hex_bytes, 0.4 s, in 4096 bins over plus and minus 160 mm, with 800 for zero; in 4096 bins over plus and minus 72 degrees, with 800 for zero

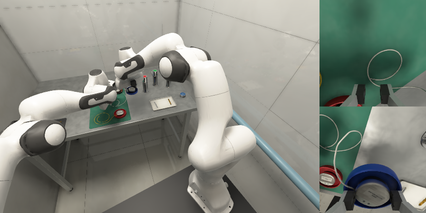R -202 592 844, 0 100 0, 78 0 63, 50. L -350 669 789, 3 97 24, 28 -24 93, 21. Camera 719, 0 67 74, 100 0 0

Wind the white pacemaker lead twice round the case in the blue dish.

8097CC58580080080086F7378387CF85573A4DDB2E
